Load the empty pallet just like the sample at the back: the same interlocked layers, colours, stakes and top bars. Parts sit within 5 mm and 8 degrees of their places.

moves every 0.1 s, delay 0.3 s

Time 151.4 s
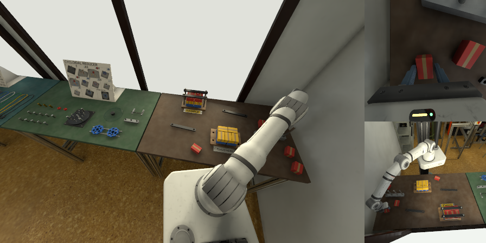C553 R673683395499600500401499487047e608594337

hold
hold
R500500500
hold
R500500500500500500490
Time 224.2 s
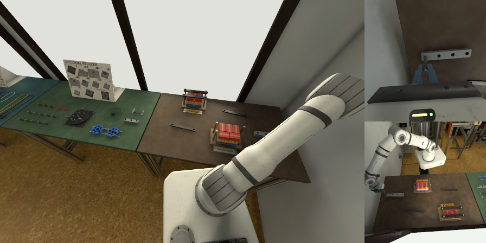C553 R672659358499600500402499517011e603556314

R500492500
R500484500
R500475500
R496472500
R479471497
R459475493
R443483490
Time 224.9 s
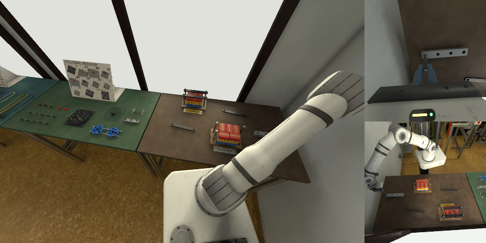C553 R672652358499600500402499517011e602554313

R436492489
R434498489
R434500489
R434502488
R435504488
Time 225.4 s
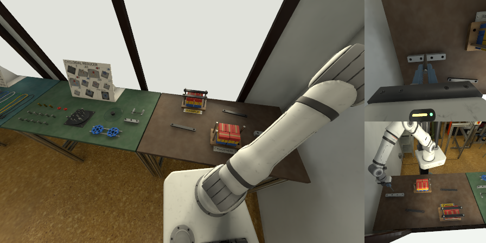C553 R647643354500600500402500517011e586537308

R435506489
R435507489
R439509490
R446511491
R462511493
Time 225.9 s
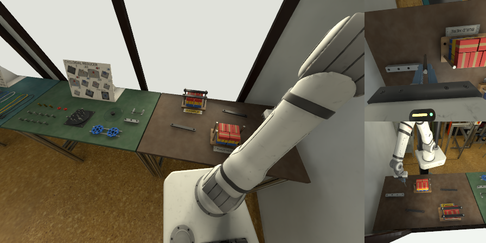C553 R614645348500600500402500517011e567525301

R478509496
R491506499
R497504500
R499502500
hold
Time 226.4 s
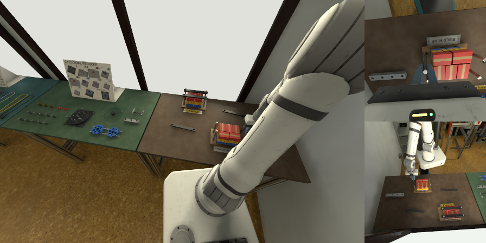C553 R593650344500600499402500517011e556521297

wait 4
R499503499
R498506498
R498506498
R499504499
R500504500
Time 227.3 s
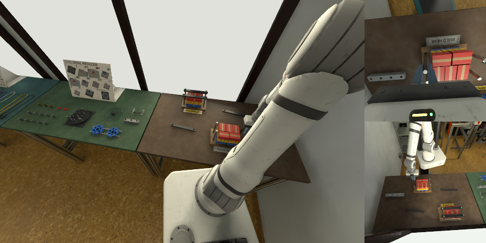C553 R593651344499600499402500517011e557521298

R500505500
R500507500
R500508500
R500509500
R500508500
